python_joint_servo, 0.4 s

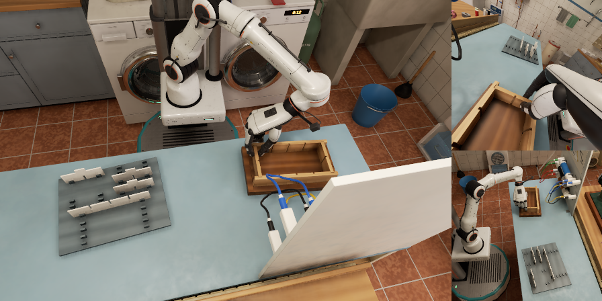R joints -46 21 89 -75 121 106, 510 245 876, 19 -10 -98, -8 -99 9, 0, tips 21 55 176, 23 82 177, 9 63 89, -14 60 81, -30 57 78. Torso joints 313. Camera 1043 23 1733, -54 11 -84, 13 99 5
arm.servo_j([-0.802, 0.363, 1.560, -1.311, 2.115, 1.857])
arm.gripper.move(0.000)
arm.move_thumb(0.021, 0.055, 0.176)
arm.move_index(0.023, 0.082, 0.177)
arm.move_middle(0.009, 0.063, 0.089)
arm.move_ring(-0.014, 0.060, 0.081)
arm.move_little(-0.030, 0.057, 0.078)
torso.move(0.313)

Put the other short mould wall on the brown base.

arm.servo_j([-0.802, 0.363, 1.562, -1.308, 2.111, 1.859])
arm.gripper.move(0.006)
arm.move_thumb(0.020, 0.046, 0.175)
arm.move_index(0.022, 0.087, 0.177)
arm.move_middle(0.007, 0.059, 0.089)
arm.move_ring(-0.015, 0.056, 0.082)
arm.move_little(-0.030, 0.054, 0.077)
